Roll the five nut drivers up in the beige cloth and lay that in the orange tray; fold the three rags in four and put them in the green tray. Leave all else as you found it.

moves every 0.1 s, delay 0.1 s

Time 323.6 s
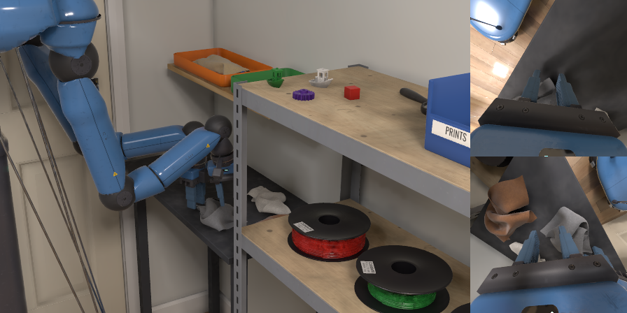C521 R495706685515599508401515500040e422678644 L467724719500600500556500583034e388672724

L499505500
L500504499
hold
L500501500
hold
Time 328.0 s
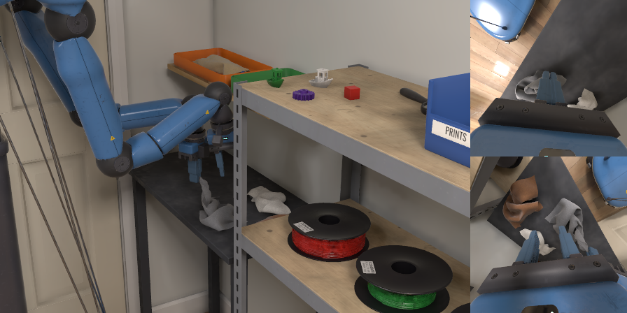C521 R495683685515599508401515500040e422655644 L467703719500600500556500583002e387649724

hold
R498500500502500500500 L498496502501500499500
R497501501504499501500 L497493505502499497500
R496502501507499503500 L496490508503498495500
R495502502510499504500 L495486511503498494500
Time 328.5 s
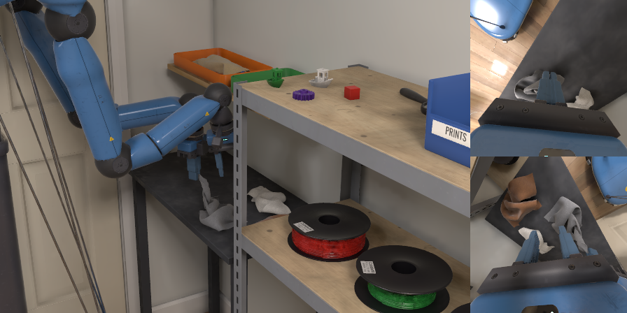C521 R494683686513598514401513500040e421655642 L466700721504600503554495584002e384650724

R493503503512498504500 L493481515504497492500
R492504503514497505500 L492478518506496490500
R491505503515497505500 L491477519506496489500
R491504503515498505500 L491476519506496489500
R490504504515498505500 L491474518506497489500
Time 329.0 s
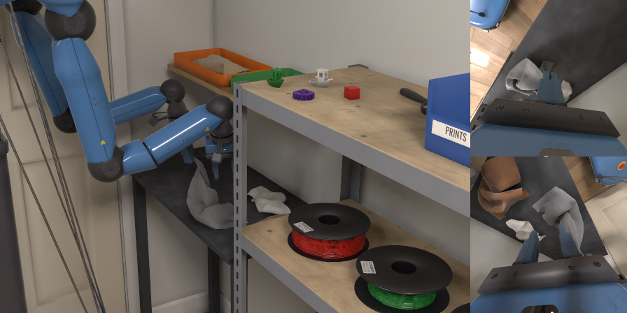C521 R489686688503592540400504498040e416656638 L462688731523597513546478586002e372655726

R490504506514498504500 L492472518506497488500
R489505507513499503500 L493469518506497487500
R489505509513499501500 L494467518506497487500
R488505510513500501500 L494465517507496486500
R487505510513500501500 L494464516507496486500
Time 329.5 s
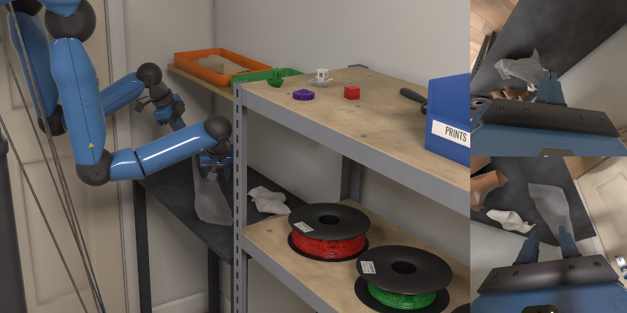C521 R483688692497578563400500496040e409657635 L458671741545586525533458585002e361657726

R487505509512500500500 L494463516506497486500
R488505509512500500500 L495463517506498486500
R488505510512500501500 L494463517506497486500
R488505510512500501500 L494464516506497486500
R490504509511500500500 L495468514506497487500
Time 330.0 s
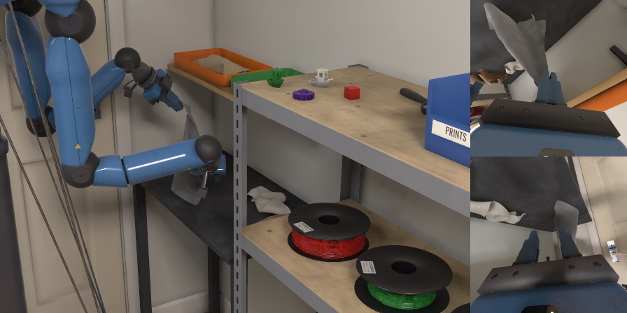C521 R476691698497561579400500496040e401657633 L455650750564568536515443581002e352657727

R491503507509500500500 L495474511505498490500
R494502504506500500500 L497482508503499493500
R496502502503500500500 L499489505502499495500
R498501501502500500500 L499494502
hold
